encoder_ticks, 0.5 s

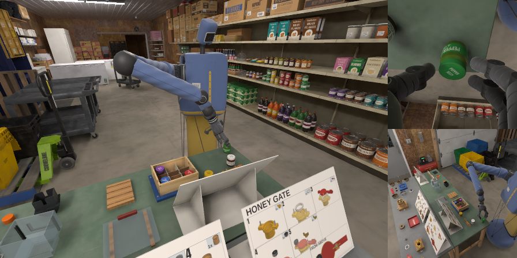R joints 106 20 -119 129 -36 -5 -6, 500 134 880, -6 45 -89, -95 -31 -9, 51, tips 0 -37 177, 15 36 178, -15 36 178. Torso joints 657. Base. Camera 1524 -39 1485, -90 -3 -44, -2 100 -2
3259,2274,697,3519,1640,1992,1980,51,0,-37,177,15,36,178,-15,36,178,657,0,0,2048

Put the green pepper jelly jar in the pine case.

3245,2268,682,3513,1651,1975,1968,51,0,-38,177,15,36,178,-15,36,178,657,0,0,2048
